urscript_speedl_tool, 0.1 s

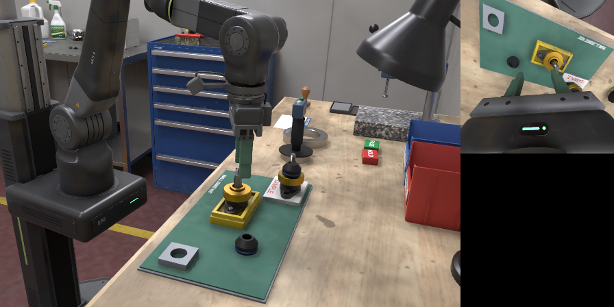R 31 321 726, 0 100 0, -8 0 100, 57. Camera 457, 1 38 92, 100 -3 0

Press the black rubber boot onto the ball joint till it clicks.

speedl(in_tool([-0.007, -0.194, 0.008, 0.00, 0.00, 0.00]), a=5)
rq_move(123)
